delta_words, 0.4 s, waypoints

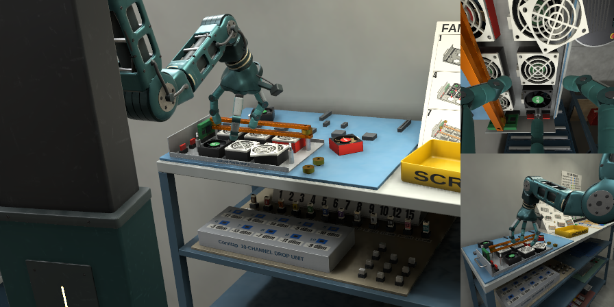R -39 473 1461, -23 96 14, -87 -14 -47, 77, tips 0 -47 152, 41 23 152, -40 23 152. Base. Camera 1444, -4 35 94, 99 11 0

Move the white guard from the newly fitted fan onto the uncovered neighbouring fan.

R left 1 down 36 near 1 ccw 1 open 1t500500500i500500500m499500500 B500500500
